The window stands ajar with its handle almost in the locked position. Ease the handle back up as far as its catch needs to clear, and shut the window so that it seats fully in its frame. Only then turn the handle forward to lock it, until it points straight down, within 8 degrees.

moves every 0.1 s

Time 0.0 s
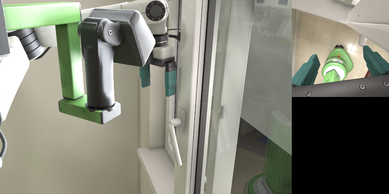C520 R509568450505600504565500424094e425527423

hold
R499500500500499499500
R498501500500498497500
R495502500500497492500
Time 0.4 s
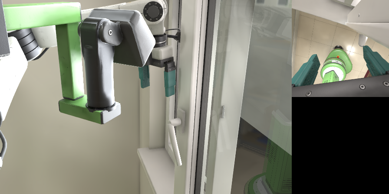C520 R509569450508600504566498425094e424528423

R492504500500496488500
R489507498500495485500
R489509495500495484500
R488512491499496483500
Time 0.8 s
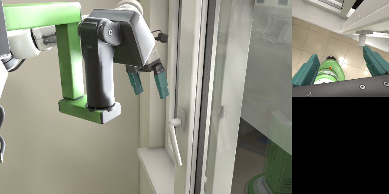C520 R505571449526596506569485429094e409535422

R489514487499498483500
R490518482500501483500
R493521477501503483500
R498524474503504484500
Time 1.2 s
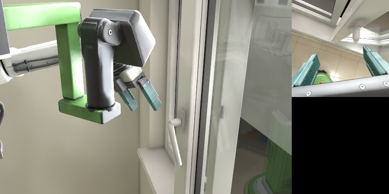C520 R501580441552585506562467428094e391551418

R503525474504504485500
R505522479504503487500
R505515486503502491500
R504508493
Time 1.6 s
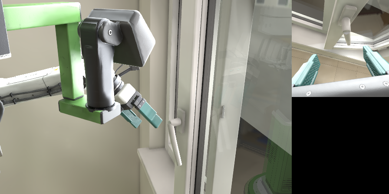C520 R503588433565575508553462424094e383567413

R502503497500501498500
R500501500500500499500
hold
R500500500
R501501499500500500469
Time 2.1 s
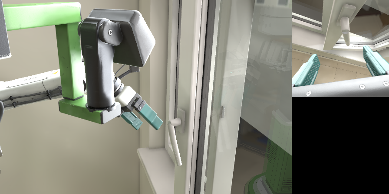C520 R503589433566574508552462424094e383569413

R504506495502501497500
R509513492504501493500
R516520490506499489500
R522524491507498486500
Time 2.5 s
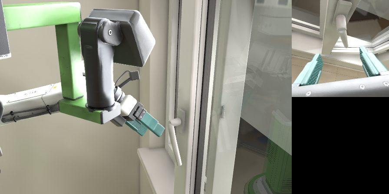C520 R507594430573568512549461422076e383580410

R525524493507497484500
R526523496507496484500
R526522499507495486500
R524520501506494487500
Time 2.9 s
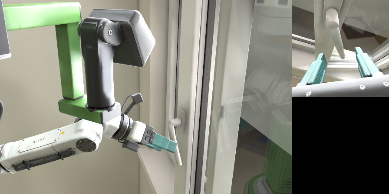C520 R518604428585549522544459420063e390607400

R520518502505495490500
R516516501503496493460
R511512501502498496460
R507508499501499498460
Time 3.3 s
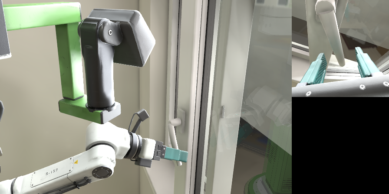C520 R525610428588538528544458421063e398623391

hold
R500501500500500499460
R499500500500500500460
R500500500500500500462
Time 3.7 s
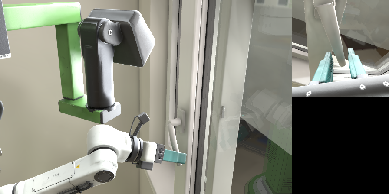C520 R525612428588537529544458421029e399624389

hold
hold
R500499500499500500500
R501498498496500498500e500499501
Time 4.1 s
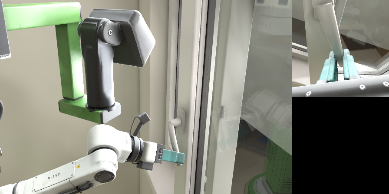C520 R526612428588537529543458421017e399624389

R503496495492500496500
R505492490487500493500
R508488485481500489500
R509485482479501487500
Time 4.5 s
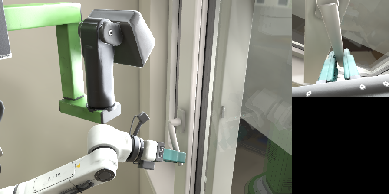C520 R526611427590535526542446427018e400626388

R509483482479502487500e506508492
R509482484479502486500e506507493
R508480484479501486500
R507479486479501486500
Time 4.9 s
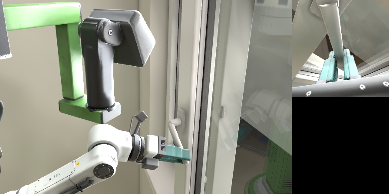C520 R529606422594528518534425444018e403629385

R507478487479501486500
R506477488480501486500
R504473489480501486500
R503472491480501486500e509509490
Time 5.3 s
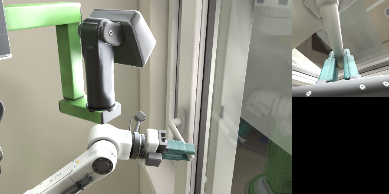C520 R532600418597519512522409465018e407633382

R502473493480500486500e509509489
R501475496481500486500e510511487
R501476497482500487500e510511488
R502479500485500489500e509507493
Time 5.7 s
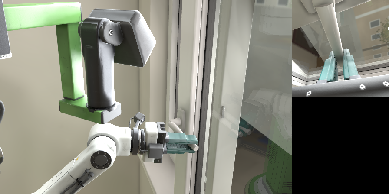C520 R533592415599507508508401490017e411636379

R505483503489501490500e506501501
R511489508494504493500e502492515
R517493512497506495500e502484526
R522494514498507496500
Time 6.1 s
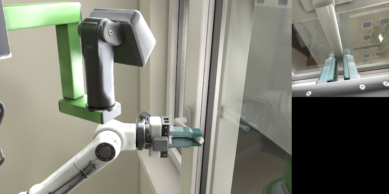C520 R537589418600502500502400499017e411631387

R524494514498508497500
R522495512499507497500
R518496510499506497500
R513496507499504497500
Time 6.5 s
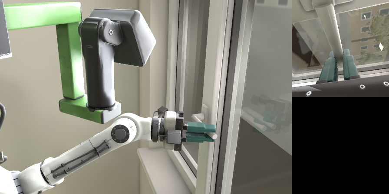C520 R547589423599501488501400499017e414619401

R510496506499502498500
R507496505499501498500
R507496504499501498500
R507496504498501498500
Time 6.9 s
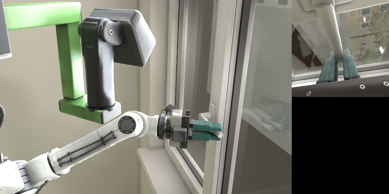C520 R551589424598501483501400499017e417615406

R508496504
R508496504498500497500
R508496504498500497500
R509496504e507493507
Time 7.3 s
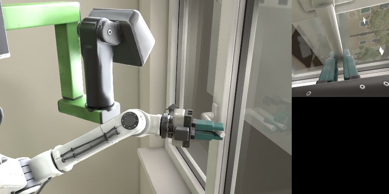C520 R552589425598501480500400499017e418614407

R509496504498500498500e506493507
Re508497504
R509496505
hold
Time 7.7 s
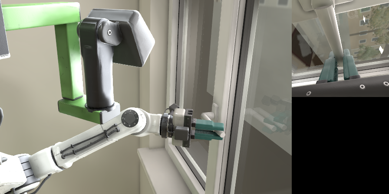C520 R552589425598501479501400499017e418612408

R508499505501498499500
R508504505507498500500
R507511506514497501500
R506518507520497504500
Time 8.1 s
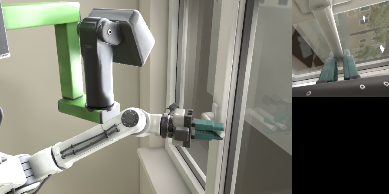C520 R553589425598500479499400496017e418613408

R505525508524497507500
R503529510525497508500
R502529512525497509500
R501528514525496509500
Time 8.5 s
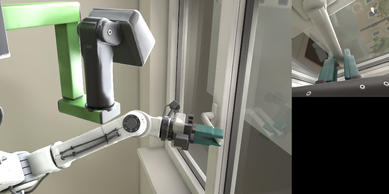C520 R552595426598510481503406466019e416610409

R500527516525496509500
R499526518525496509500
R498525520525496509500
R498523521525496508500
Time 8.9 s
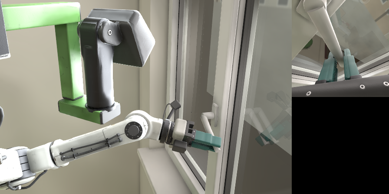C520 R552602429597522487510420441019e415607411

R497522523525496508500
R497520525525496508500
R496518526525496507500
R496516528525496507500
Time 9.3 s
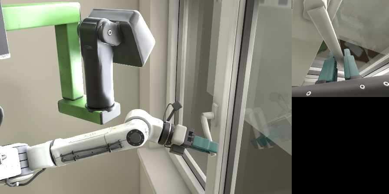C520 R551608434595531495515441421019e414605412

R496514529525496507500
R496512530526496506500
R495509531526496506500
R495507531525496506500
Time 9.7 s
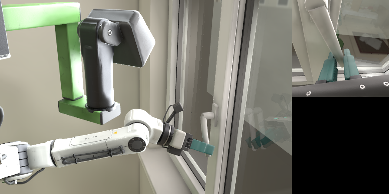C520 R549612440593538506519467407019e414604413

R495504531525496506500
R495502531526496505500
R495500531526497505500
R496498531526497505500
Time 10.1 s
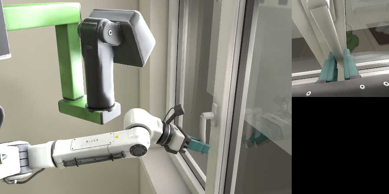C520 R547614448590541518521496402018e414604413

R496496528523497504500
R497495524519497503500
R497495525516496502500
R497495524512496501500
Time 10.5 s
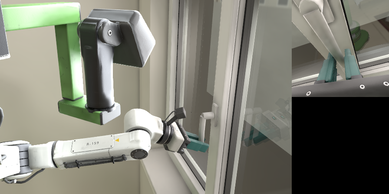C520 R547613450588541524519515403022e414604413

R497496525
hold
hold
R498500519502495500540
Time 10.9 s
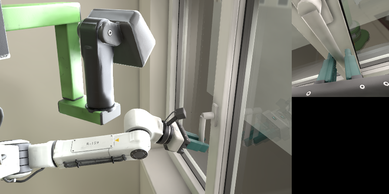C520 R547613450588540524518516403022e414603413

R498501513495495499540e502503499
R499501507491495497540e502505497
R500501502490495497540e502509495
R499502500494496498540
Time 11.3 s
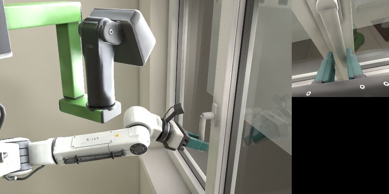C520 R547613451589541520522500403032e414602414

R499505495499498500540
R494503496501499500540
R489502495501500500540
R479499495501500500535
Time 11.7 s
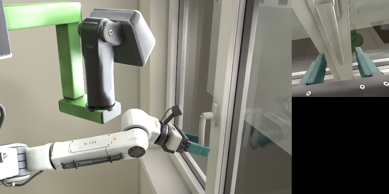C520 R545614449589540521523498403068e412606412

R471497494e472498492
R463495493e464495490
R459491493e461492489
R458487491e460489488
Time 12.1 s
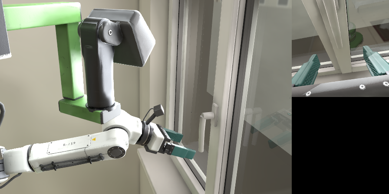C520 R530612446589540521524499403094e398604407

R461484490e462485488
R470486492499500501500e471486491
R480489495e486502490
R486490497e503529481
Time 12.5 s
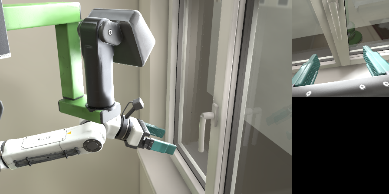C520 R517606443589541521524499403094e386601402

R487488497500500500500e522555470
R486490497e528554470
R487492496e517531481
R490492498e505511492
